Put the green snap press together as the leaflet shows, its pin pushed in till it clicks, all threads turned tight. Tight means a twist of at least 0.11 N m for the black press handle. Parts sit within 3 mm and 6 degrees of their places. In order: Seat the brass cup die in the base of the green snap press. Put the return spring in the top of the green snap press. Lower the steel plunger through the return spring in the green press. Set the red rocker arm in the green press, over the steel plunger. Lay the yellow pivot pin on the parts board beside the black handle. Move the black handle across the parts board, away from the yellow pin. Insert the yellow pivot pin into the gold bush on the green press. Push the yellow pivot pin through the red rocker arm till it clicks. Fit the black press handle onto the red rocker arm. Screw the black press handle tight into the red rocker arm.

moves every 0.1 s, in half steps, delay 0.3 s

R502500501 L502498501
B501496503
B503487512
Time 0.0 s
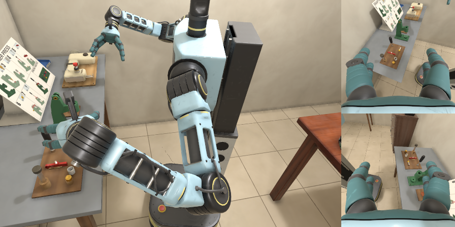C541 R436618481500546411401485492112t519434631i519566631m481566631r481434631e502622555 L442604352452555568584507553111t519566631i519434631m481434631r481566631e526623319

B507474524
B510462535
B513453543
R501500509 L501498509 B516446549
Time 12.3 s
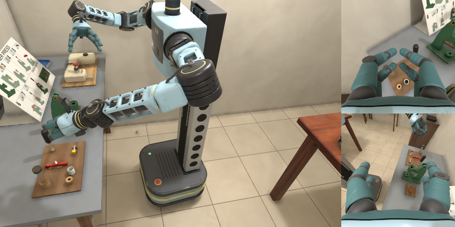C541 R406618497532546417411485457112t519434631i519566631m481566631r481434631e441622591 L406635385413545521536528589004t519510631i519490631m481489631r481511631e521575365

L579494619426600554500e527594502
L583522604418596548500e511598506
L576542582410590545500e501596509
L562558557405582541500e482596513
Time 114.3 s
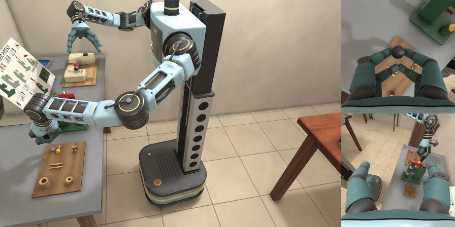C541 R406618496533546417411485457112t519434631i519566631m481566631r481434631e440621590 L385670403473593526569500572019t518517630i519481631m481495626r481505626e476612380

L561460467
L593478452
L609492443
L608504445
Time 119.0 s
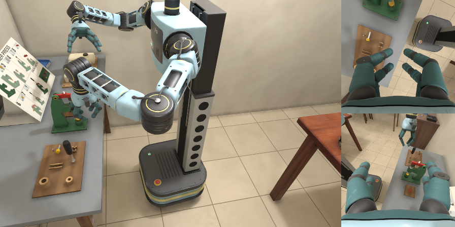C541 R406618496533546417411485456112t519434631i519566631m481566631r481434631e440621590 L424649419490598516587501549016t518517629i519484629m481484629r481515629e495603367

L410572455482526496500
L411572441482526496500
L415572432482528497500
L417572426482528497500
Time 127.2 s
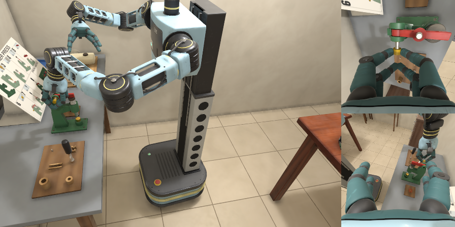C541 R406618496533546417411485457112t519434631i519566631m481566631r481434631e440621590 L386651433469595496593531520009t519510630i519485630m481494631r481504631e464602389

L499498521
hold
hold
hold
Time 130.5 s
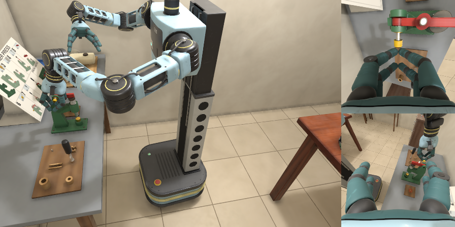C541 R406618496533546417411485457112t519434631i519566631m481566631r481434631e440621590 L386651429470595495593531519000t519508631i519492631m481492631r481508631e466602387

L499498519t500485492i500523487m500523486r500477487
L498498523t500493496i500512494m500513493r500487493
L497498525t500486492i500523486m500524485r500477485
L497498531t501477485i500535474m500536473r500465473
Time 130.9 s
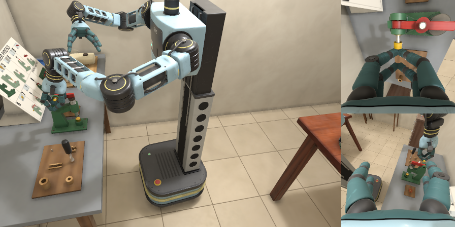C541 R406618496533546417411485457112t519434631i519566631m481566631r481434631e440621590 L386651430470595495593531519000t518505630i519495630m481495631r481505631e465602388

L496498533t501474482i500538469m500539468r500462468
L497496535t501475483r500462469
hold
hold
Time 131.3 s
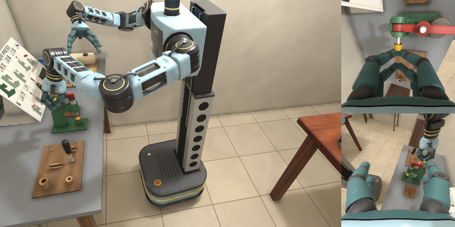C541 R406618495533546418411485456112t519434631i519566631m481566631r481434631e440621589 L386651431470595495593531520000t518504630i519495630m481495631r481505630e464602389

hold
hold
hold
L508488495502500501500
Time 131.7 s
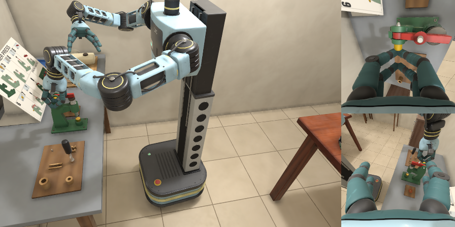C541 R406618495533546418411485456112t519434631i519566631m481566631r481434631e440621590 L385651434470595495593531519000t518504630i519495630m481495631r481505630e463602391

L515482476502492501500i500537470m500537469r500463470
L526480460501468496500t500486491i500526482m500526481r500474482
L535486453503444493500t500506499i500500496m500500496r500500496
L537494452504428491500t500521501i500480500m500480500r500520500
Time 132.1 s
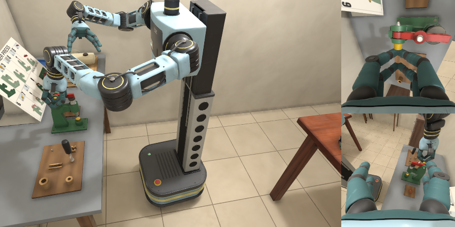C541 R406618496533546417411485457112t519434631i519566631m481566631r481434631e440621590 L386650433470595495593531519000t518504630i519495630m481495631r481505630e463602390

L537498452504422491500t500521502i500477502m500478501r500522501
L537500454505420491500r500519502
L537502458507420492500
L536504460507420492500i500496500
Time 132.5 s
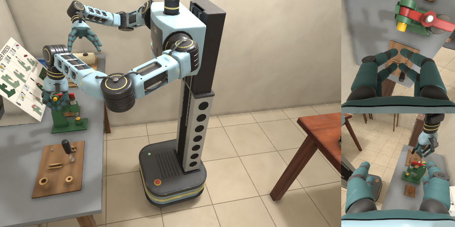C541 R406618496533546417411485457112t519434631i519566631m481566631r481434631e440621590 L391648425476596488583526549013t518517630i519487629m481486630r481513630e466601387

L536506460507420492500
L534506460508418495500
L533506459510418495500
L530506460510420497500
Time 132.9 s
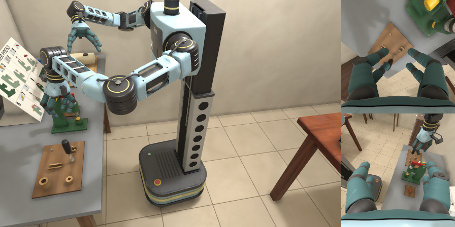C541 R406618496533546417411485457112t519434631i519566631m481566631r481434631e440621590 L397649418488598484551520584038t518527631i519473631m481473631r481527631e468601385

L530506460509420499500
L529510462511420500500
L527510461510420502500
L526512460510420502500
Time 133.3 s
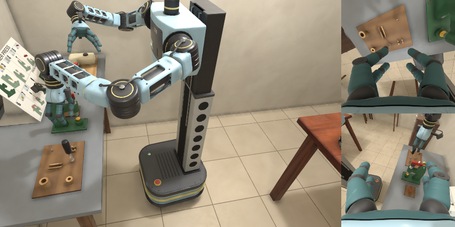C541 R406618496533546417411485457112t519434631i519566631m481566631r481434631e440621590 L403650411498599486505514599038t518527631i519472631m481473631r481527631e470603382

L524512460509420504500
L524514460509420505500
L521518461509422505500
L516524468506430507500
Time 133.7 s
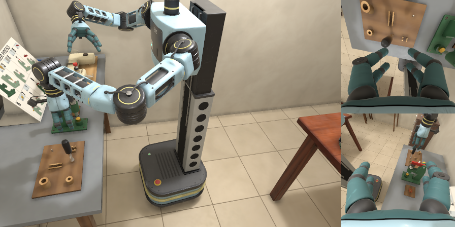C541 R406618496533546417411485457112t519434631i519566631m481566631r481434631e440621590 L407652404503600493458507590038t518527631i519472631m481473631r481527631e475605378

L511530476505440504500
L507524488503462503500
hold
hold
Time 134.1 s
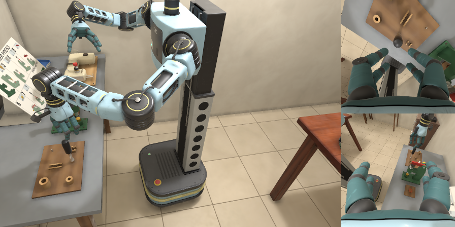C541 R406618496533546417411485457112t519434631i519566631m481566631r481434631e440621590 L410656398501600499422501563038t518527631i519472631m481473631r481527631e482607375

hold
hold
L496514500
L489528502
L490538503
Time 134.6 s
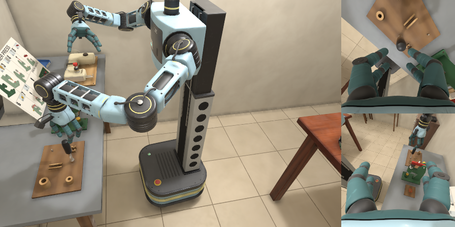C541 R406618496533546417411485457112t519434631i519566631m481566631r481434631e440621590 L410658397500600500415500553038t518527631i519472631m481473631r481527631e484608374

L495540502
L499534502
L502526501t500494500i500506500m500506500r500494500
L502516501t500488500i500512500m500512500r500488500
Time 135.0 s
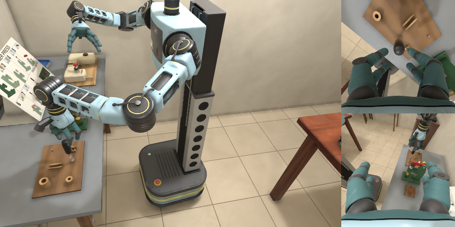C541 R406618496533546417411485457112t519434631i519566631m481566631r481434631e440621590 L409663397500600500415500553038t518527631i519472631m481473631r481527631e482610375

L503510499t500488500i500512500m500512500r500488500
Lt500498500i500503500m500503500r500497500
Lt500493497i500512496m500510496r500490496
Lt500484492i500526488m500522489r500478489
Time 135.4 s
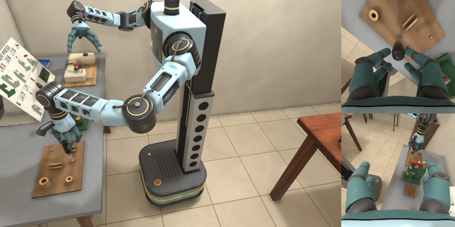C541 R406618496533546417411485457112t519434631i519566631m481566631r481434631e440621590 L408668397500600500415500553024t518519631i519479631m481480631r481520631e482612376

Lt500475487i500536479m500532480r500468480
Lt500477488m500524484r500476484
L502496501t500476489i500537479m500522487r500479487
L501476503500496500500i500537478m500521487
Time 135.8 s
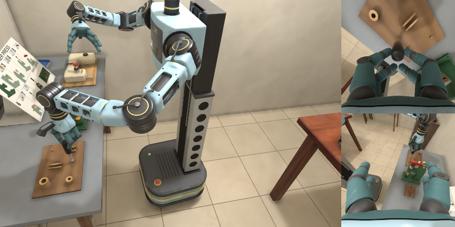C541 R406618496533546417411485457112t519434631i519566631m481566631r481434631e440621590 L408668397500600500415500553020t518517630i519481631m481494626r481506626e482612376

L500452504500490500500
L496426516503466499500
L491410529507442498500
L487404540509426499500
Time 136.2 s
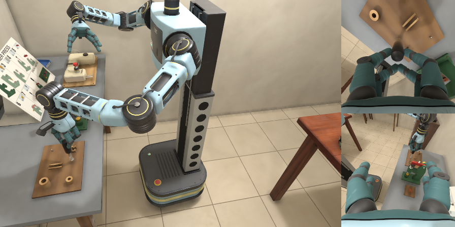C541 R406618496533546417411485456112t519434631i519566631m481566631r481434631e440621590 L408666397500600500415500552019t518517630i519481631m481495626r481505626e482611376

L483404545509418499500
L481406551511416500500
L482408553511416500500
L484410554510416502500e468462516
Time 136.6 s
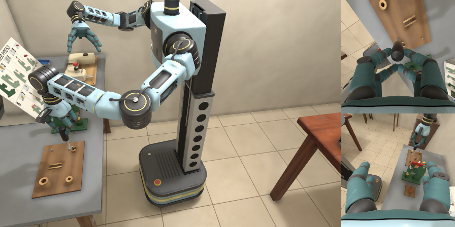C541 R406618496533546417411485456112t519434631i519566631m481566631r481434631e440621590 L406651402500600504402499520019t518517630i519481631m481495626r481505626e479608376

L483412556510416502500e474454514
L485414556509416504500e479450511
L484418560511416506500e471456519
L485422563509416505500
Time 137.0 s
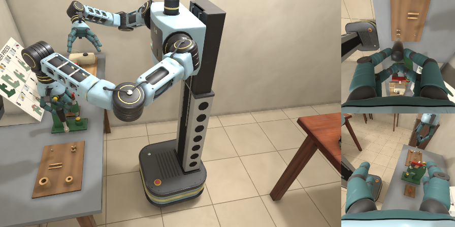C541 R406618496533546417411485456112t519434631i519566631m481566631r481434631e440621590 L403635411496600509405499470019t518517630i519481631m481495626r481505626e474603379

L486426565508416507500
Re498500499 L487432570507416509500e473456526
L487440574507416509500e471452532
L489450579505416510500
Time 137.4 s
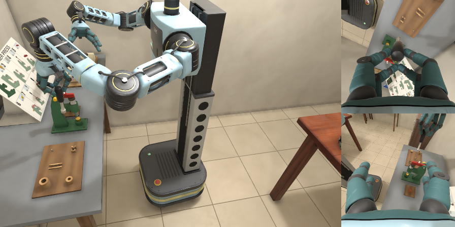C541 R406618496533546417411485456112t519434631i519566631m481566631r481434631e440621590 L400621422488599510432500427019t518517630i519481631m481495626r481505626e470595382

L491462582503416510500
L492484585503416510500
L492504583503420510500
L496526561501434509500
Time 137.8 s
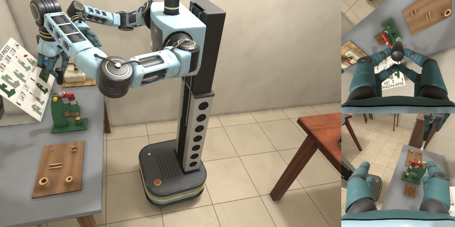C541 R406618496533546417411485456112t519434631i519566631m481566631r481434631e440621590 L397611435479598505476499403019t518517630i519481631m481495626r481505626e465588387

L499538536502454507500
L501532513500476504500
L504516501501490503500
hold
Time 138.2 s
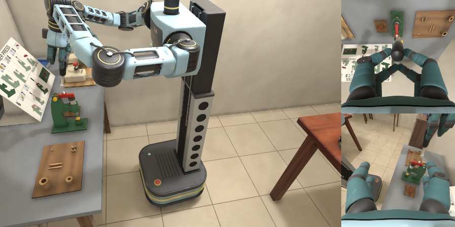C541 R406618496533546417411485456112t519434631i519566631m481566631r481434631e440621590 L395612448474596494521500402019t518517630i519481631m481495626r481505626e458585397

hold
hold
hold
L503502499502500501500
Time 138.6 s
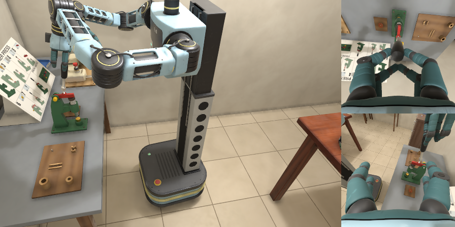C541 R406618496533546417411485456112t519434631i519566631m481566631r481434631e440621590 L395616449473596493528500404019t518517630i519481631m481495626r481505626e457587398

L505508498504500501500
L505510498i500538477
L503508497504500501500
L501504496
L497502497
L493500495501500498500
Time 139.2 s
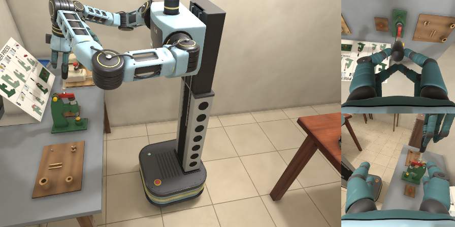C541 R406618496533546417411485457112t519434631i519566631m481566631r481434631e440621590 L395617449473596494528502404019t518517630i519481631m481495626r481505626e458588397

L491500495502500494500
L489498494504502491500
L488498493505500487500
L487498495505500487500
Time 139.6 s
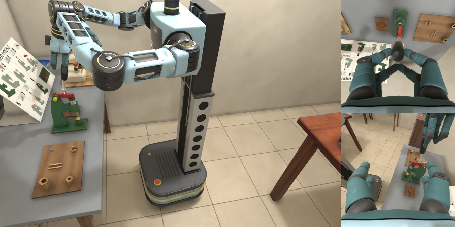C541 R406618496533546417411485457112t519434631i519566631m481566631r481434631e440621590 L394618448473596495528503404019t518517630i519481631m481495626r481505626e458588397

L489500496503500486500
L489500496503500486500
L489500494503500486500
L488500493505500487500
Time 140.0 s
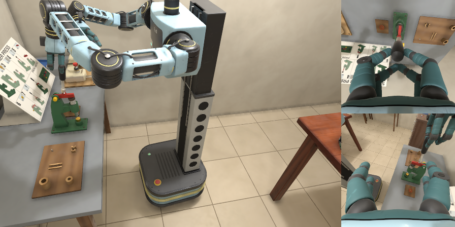C541 R406618496533546417411485457112t519434631i519566631m481566631r481434631e440621590 L392618448480598497528503404019t518517630i519481631m481495626r481505626e457588399

L489502494505500487500
L491502495505500487500
L491504495505500487500
L491504496504500489500
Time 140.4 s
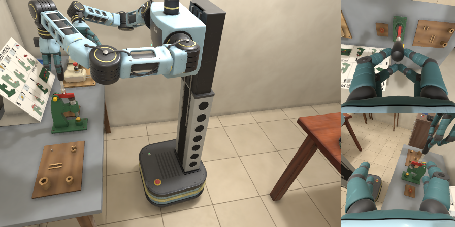C541 R406618496533546417411485457112t519434631i519566631m481566631r481434631e440621590 L389618447488599499528503404019t518517630i519481631m481495626r481505626e455587403

L495504496
L499504497
L503502497500500500500
hold
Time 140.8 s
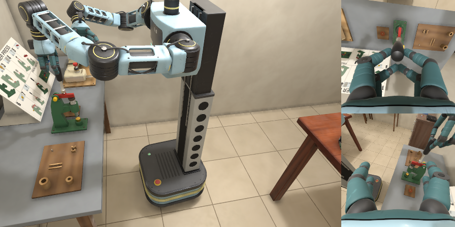C541 R406618496533546417411485457112t519434631i519566631m481566631r481434631e440621590 L387619446497600502529503404019t518517630i519481631m481495626r481505626e453586408

hold
hold
L501500503500518500500
L500500504500538500500
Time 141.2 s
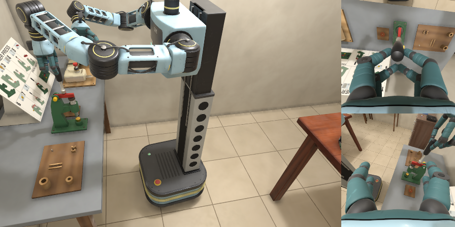C541 R406618496533546417411485457112t519434631i519566631m481566631r481434631e440621590 L387620446498600503528503404019t518517630i519481631m481495626r481505626e453586409

L501500509500564500500t500477490
L502500511500586500500
L505500515500610500500
L508500518500628500500
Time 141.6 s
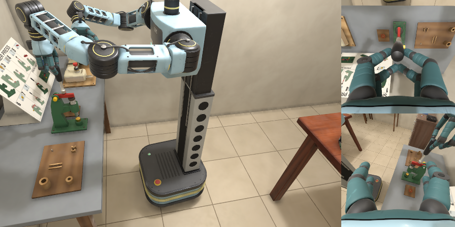C541 R406618496533546417411485457112t519434631i519566631m481566631r481434631e440621590 L387620447499600503515503401019t518517630i519481631m481495626r481505626e452586409

L513500518499638502500
L515500516499642502500
L519500511500644500500e502488501
L522500508500644500500
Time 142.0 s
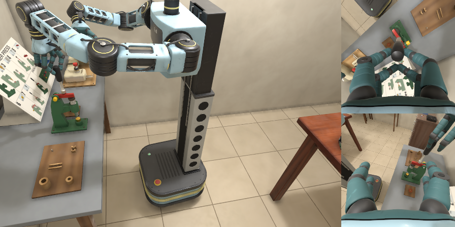C541 R406618496533546417411485457112t519434631i519566631m481566631r481434631e440621590 L387620450501600503450503413019t518517630i519481631m481495626r481505626e452585412

L522500504500644500500
L523500500500644500500e507486486
L523500496500644500500e508486484
L522500491500644500500
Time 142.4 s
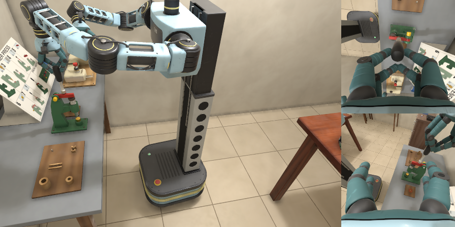C541 R406618496533546417411485457112t519434631i519566631m481566631r481434631e440621590 L390620452502600501402502482019t518517630i519481631m481495626r481505626e452584412

L520502486498644499500
L517500483498644499500
L514500480498644499500
L510500478501642498500
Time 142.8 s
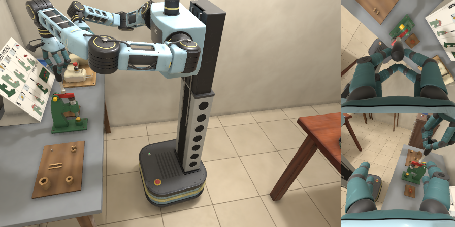C541 R406618496533546417411485457112t519434631i519566631m481566631r481434631e440621590 L394620451502600498423502564019t518517630i519481631m481495626r481505626e453582409

L506500479501642498500
L502500477501644498500i499538476
L497500480498644499500
L493500480498644499500
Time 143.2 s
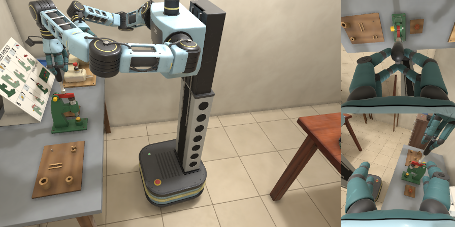C541 R406618496533546417411485457112t519434631i519566631m481566631r481434631e440621590 L395620448500600497498503600019t518517630i519481631m481495626r481505626e455582405

L487500482500644500500
L486500486500642500500
L486500491500628500500
L487500495499610502500
